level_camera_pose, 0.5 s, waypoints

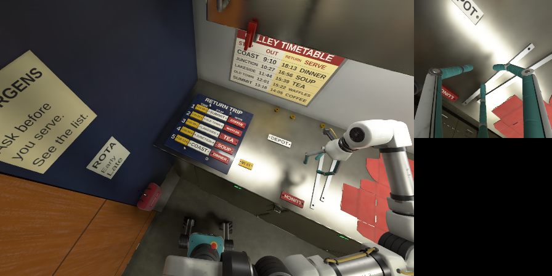R 484 749 245, -1 100 -1, 98 1 -20, 56, tips 0 -35 199, 30 17 199, -30 17 199. Base. Camera 820, -1 89 45, 100 1 0
R621687311499600499598501480056t500500500i500500500m500500500 B500500500

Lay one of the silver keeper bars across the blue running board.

R651694307500600499585500447056i499499500m501500500
